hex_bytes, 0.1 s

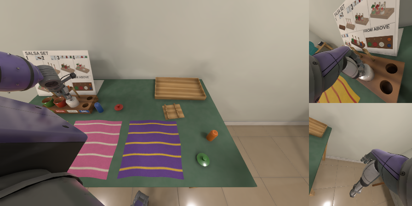R 572 223 58, 0 100 0, 47 0 88, 96, tips 15 -12 123, 21 106 124, 4 106 125, -13 107 122. L -505 432 431, -1 100 0, 78 0 -62, 7, tips 14 -36 125, 23 -57 125, 6 -58 126, -10 -43 56. Base. Head 28 48. Camera 536, 0 74 67, 100 0 0

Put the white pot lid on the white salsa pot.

800800800800800800000800800800800800800800800800800800800800800808800800800FFF800800800800800800800800800800800800800800800800800
